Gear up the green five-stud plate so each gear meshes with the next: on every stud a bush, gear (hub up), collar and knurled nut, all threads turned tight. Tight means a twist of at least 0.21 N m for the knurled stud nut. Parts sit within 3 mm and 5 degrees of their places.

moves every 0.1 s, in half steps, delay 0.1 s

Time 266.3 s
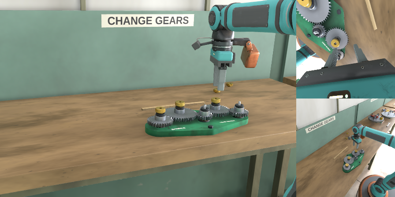C516 R565575527500600499488501599050

R535510591502406501500
R535512591502406501500
R535514591502406501500
R535514591503406499500
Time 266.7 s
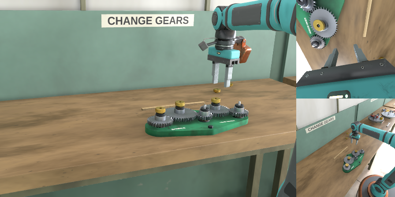C516 R571577544500600499435500576050

R535514591501406498500
R535512591501406498500
R534512593500406500500
R535512591502406501500
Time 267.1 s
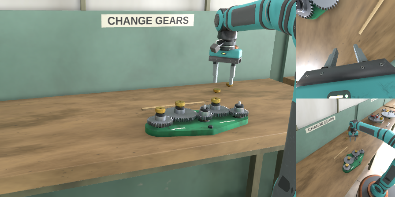C516 R577580559500600500406501534050

R534514593502406501500
R535514591502406501500
R535514591500406500500
R535512591500406500500
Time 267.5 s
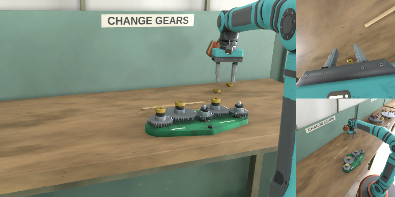C516 R582582574500600500402500483050

R535512591500406500500
R533512590500408500500
R533512592502406501500
R533512592502406501500
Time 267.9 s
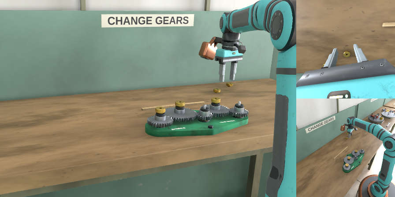C516 R588584589500600500423500436050

R534512593502406501500
R533514590500406500500
R533514590501406498500
R535514591501406498500
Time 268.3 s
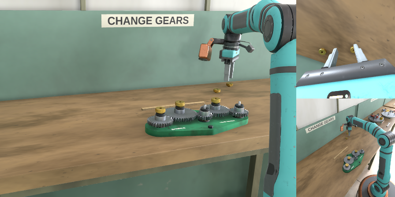C516 R593587604500600500465500406050

R533516590500410500500
R533520586500422500500
R529524580500438500500
R523526561500462500500
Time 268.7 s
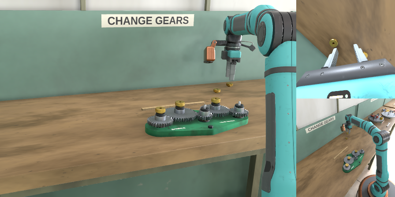C516 R598590619500600500512500401050

R514524540
R507516520
R502506505503498499500
R500500500
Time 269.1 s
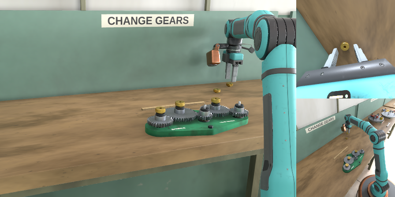C516 R601594626500600499524499403050

hold
hold
hold
hold
hold
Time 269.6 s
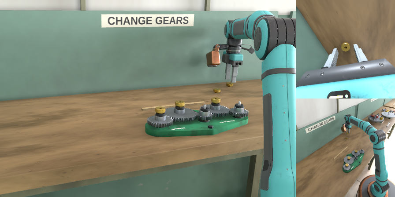C516 R601594626500600500524500403050

R499496497
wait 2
R497510497
R495522496
R497530497
R497528497
R499520497
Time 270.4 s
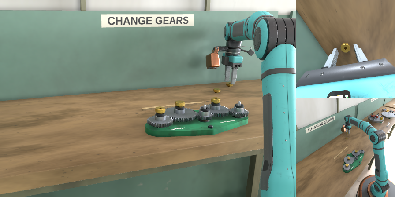C516 R600598626500600500524500403050

hold
hold
R499498497500500500460
R499496497500500500460
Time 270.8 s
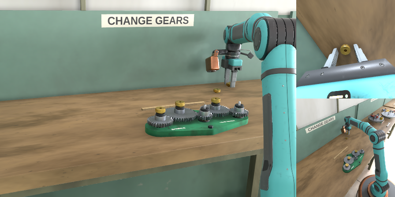C516 R600600626500600500524500403050

R499496497500500500460
hold
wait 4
R501482498
R500468496
